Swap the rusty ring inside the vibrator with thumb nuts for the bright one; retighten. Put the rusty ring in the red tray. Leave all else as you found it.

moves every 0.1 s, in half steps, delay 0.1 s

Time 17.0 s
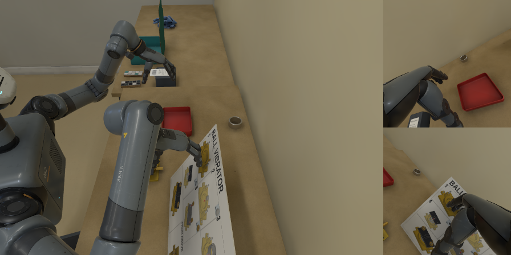C543 R487639369500600500595500530096t517487622i529606624m506607625r482607621e457630281 L463641479500600500405500469096t517513622i529394623m506393625r482393621e389665492

hold
R500498500 L500498500
R500490500e500490500 L500490500e500490500
R500480500e500480500 L500480500e500480500
R498472500e500470500 L498470500e498472500
R498464500e500464500 L498464500e498464500
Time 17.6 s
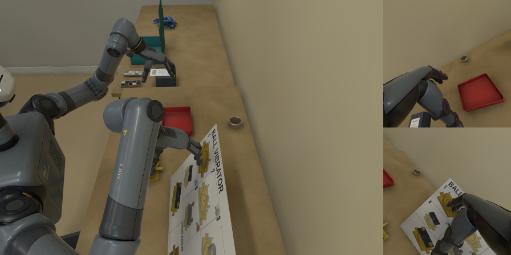C543 R487636369500600500595500530096t517487622i529606624m506607625r482607621e457626281 L464638479500600500405500469096t517513622i529394623m506393625r482393621e389661492

R500456500e500458500 L500456500e502458500
R500448500e500456502 L500450500e506452499
R500450498e500456502 L500450498e504454500
R500456500e500458500 L500454498e502456500
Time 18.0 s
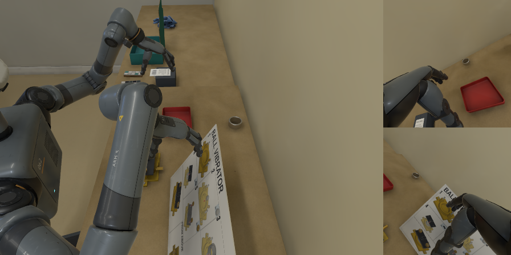C543 R487625369500600500595500530096t517487622i529606624m506607625r482607621e457617282 L463626479500600500405500469096t517513622i529394623m506393625r482393621e389651492

R500462500e500460500 L500460500e498460500
R500458500e500460500 L500460500e498458500
R500458500e500458500 L500460500e498460500
R500458500e500458500 L500460500e500460500
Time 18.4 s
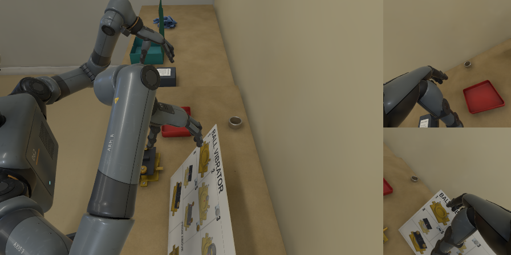C543 R487617369500600500595500530096t517487622i529606624m506607625r482607621e457608282 L463618479500600500405500469096t517513622i529394623m506393625r482393621e389641492

R500458500e500460500 L500458500e500458500
R500460500e500458500 L500458500e500458500
R500460500e500458498 L498458500e500460500
R500458498e500458500 L498458500e500458500
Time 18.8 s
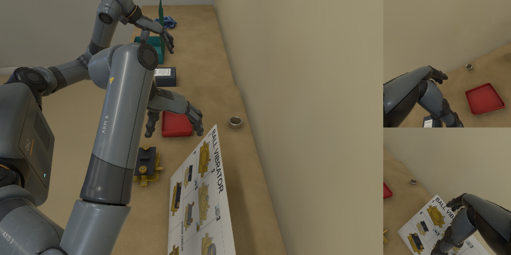C543 R487606369500600500595500530096t517487622i529606624m506607625r482607621e457598282 L463608479500600500405500469096t517513622i529394623m506393625r482393621e389632492

R498456500e500458500 L500456500e500456500
R498456500e500456500 L500456500e500456500
R500458500e500456500 L500458500e500458500
R500460500e500458500 L500460500e500460500
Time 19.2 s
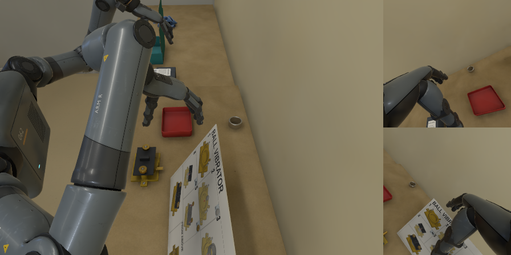C543 R487598369500600500595500530096t517487622i529606624m506607625r482607621e457589282 L463599479500600500405500469096t517513622i529394623m506393625r482393621e389623492

R500460500e500460500 L500460500e500460500
R500458500e500460500 L500458500e500460500
R500458500e500460500 L500458500e500458500
R500458500e500460500 L500458498e500458500
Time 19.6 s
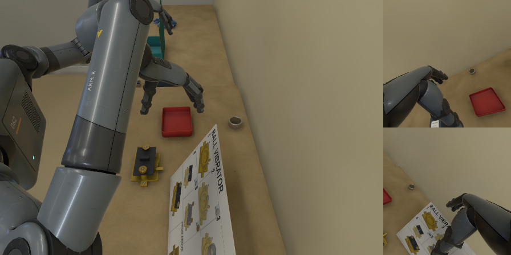C543 R487589369500600500595500530096t517487622i529606624m506607625r482607621e457580282 L463590479500600500405500469096t517513622i529394623m506393625r482393621e389613492

R500462500e500460498 L500462498e498460500
R500462498e498460498 L500462500e498462500
R500466498e498462498 L500466500e498466500
R500472500e500468498 L498472500e496470498
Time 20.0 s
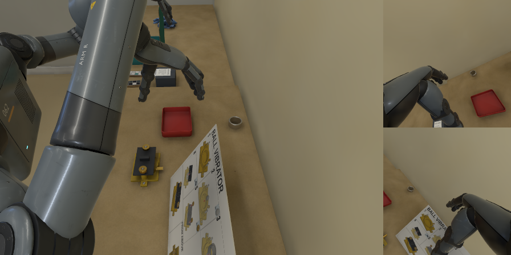C543 R487580369500600500595500530096t517487622i529606624m506607625r482607621e457571282 L464582479500600500405500469096t517513622i529394623m506393625r482393621e389605492

R500482500e500476498 L500482500e496480498
R498492500 L500492500
hold
hold
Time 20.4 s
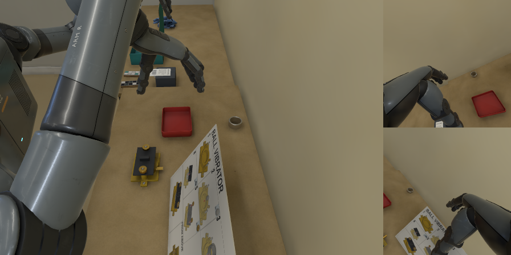C543 R487577369500600500595500530096t517487622i529606623m506607625r482607621e457568281 L463579479500600500405500469096t517513622i529394623m506393625r482393621e388603492

hold
hold
hold
B495500491
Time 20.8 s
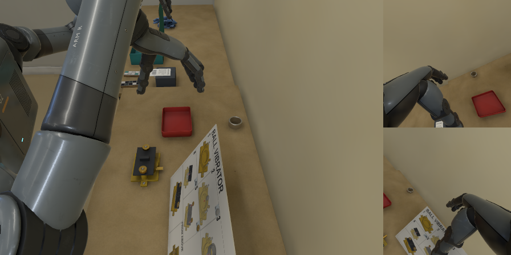C543 R487577369500600500595500530096t517487622i529606623m506607625r482607621e457568281 L463579479500600500405500469096t517513622i529394623m506393625r482393621e389602492

B485500475
L498496496 B475501457
R491494489 B470501448
L491492487 B472501451
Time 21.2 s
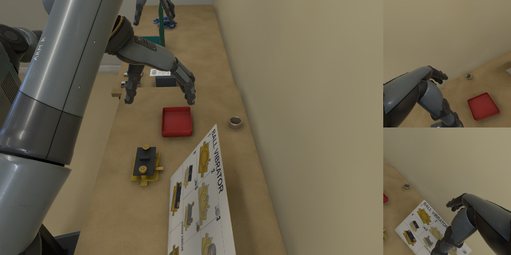C543 R478577353499600500598501519096t517487622i529606623m506607625r482607621e438568269 L467579465500600500402500480096t517513622i529394623m506393625r482393621e393602485

R496498496 B479501464
L505504508 B490500483
R514506515 L512508515
hold
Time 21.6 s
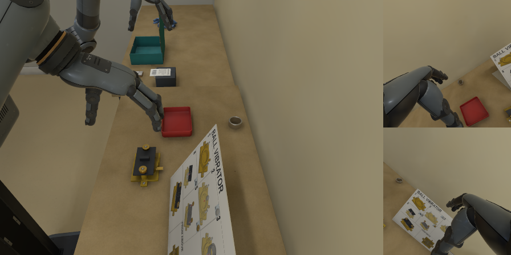C543 R470577343500600501599500512096t517487622i529606623m506607625r482607621e425568262 L467579456500600500401500487096t517513622i529394623m506393625r482393621e396602481

hold
hold
hold
hold
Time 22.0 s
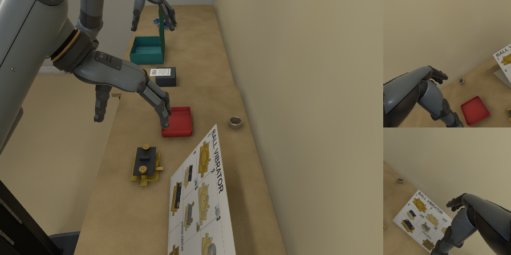C543 R470577343500600501599500513096t517487622i529606623m506607625r482607621e426568263 L466578456500600500401500486096t517513622i529394623m506393625r482393621e395602481

hold
L505504506
hold
hold
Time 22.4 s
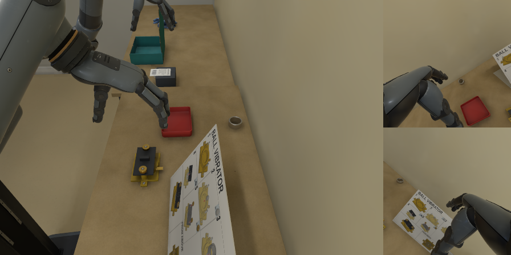C543 R471577344500600500599500513096t517487622i529606623m506607625r482607621e426568262 L467579456500600500401500486096t517513622i529394623m506393625r482393621e395602481

Lr500501500
Lr502518501
Lr504547491
Lr505563462
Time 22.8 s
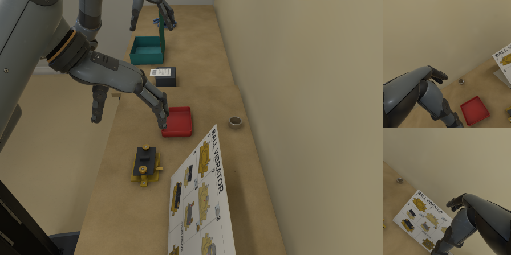C543 R470577343500600501599500513096t517487622i529606623m506607625r482607621e426568262 L467579456500600500401500486096t517513622i529394623m506393625r484413622e395602481

Lr503547446
hold
hold
Lr500500494
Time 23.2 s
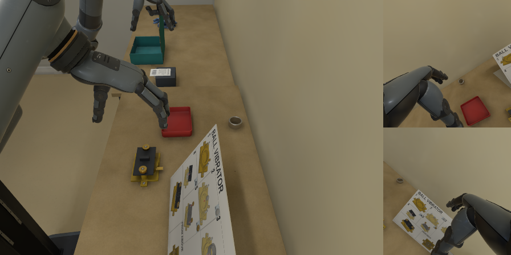C543 R470577343500600500599500513096t517487622i529606623m506607625r482607621e426568262 L467579456500600500401500486096t517513622i529394623m506393625r487460569e395602481

L500502498500502500500t500498501i500502501m500502500
L499514494500512500500t500493502i499507501m500508500e485504508
L497530488500526500500t500489502i499511501m500512500e467506516
L492550481500544500500t500490501i499512500m500512500e444510524
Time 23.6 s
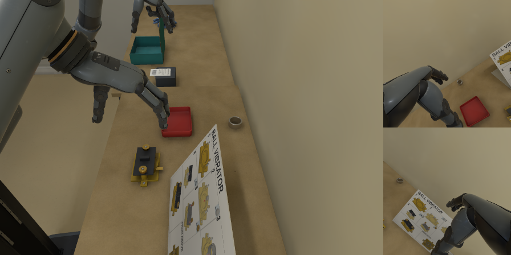C543 R471577343500600501599500513096t517487622i529606623m506607625r482607621e426568262 L466583454500600500400500501086t517505624i528403625m506402625r487460567e392603483

L487566473500558500500t500488500i499511500m500512500e433510527
L487572471500564500500t500490500i499512500m500512500e447524514
L489574469498566500500t500489500i499512500m500512500
L491576469498568500500t500488500i499512500m500512500
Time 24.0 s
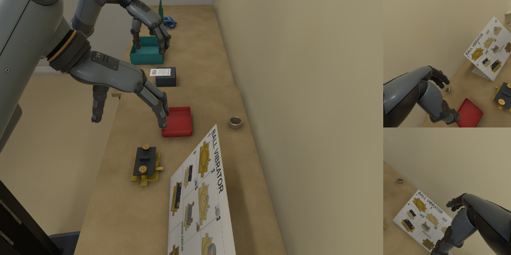C543 R470577343500600500599500513096t517487622i529606623m506607625r482607621e426568262 L464597448500600501409500542062t517494624i527416625m506415625r487460567e381609486

L491576469498568500500t500489500i500505500m500505500
L491574469500566500500t500492500i500505500m500505500
L489574469500566500500t500498500m500503500
L489574469500566500500t500502500i500501500m500501500
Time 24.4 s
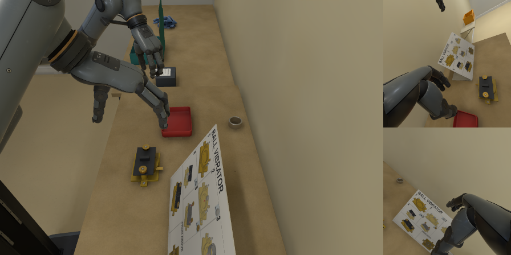C543 R470577343500600500599500513096t517487622i529606623m506607625r482607621e426568262 L461616441500600500447500585044t517484624i526424625m506423625r487460567e380617482

L489574469500566500500t500491499i500505500m500505499r500500499
L491574469500566500500t500499500i500501500m500501500r500500501
L490574467500568500500t500492499i500504499m500504499r500500499e521510486
L490572467500568500500t500502500i500498500m500499500r500500501e523496491
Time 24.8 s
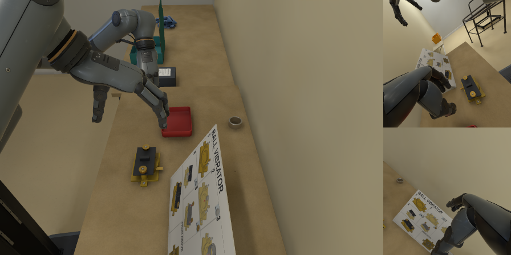C543 R471577343500600500599500513096t517487622i529606623m506607625r482607621e426568262 L459631434500600500489500599038t517480624i526426625m506425624r487460567e383621479

L489574469500568500500t500502500e526488495
L489574469500566500500e530484495
L488574467500566500500e536478496
L490572467500566500500e542472493
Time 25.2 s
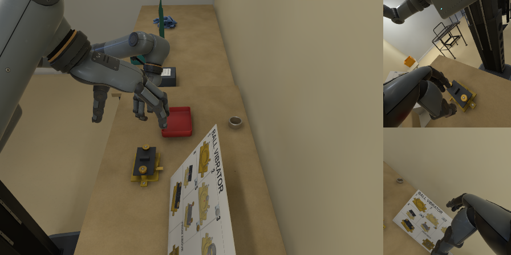C543 R470577343500600500599500513096t517487622i529606623m506607625r482607621e426568262 L457650427500600500545500589041t517482624i526425625m506425624r487460567e390617478

L491572469500566500500e545478487
L491572469498564498500e544486479
L489568471498560498500e544488477
L491552477500548500500e536490478
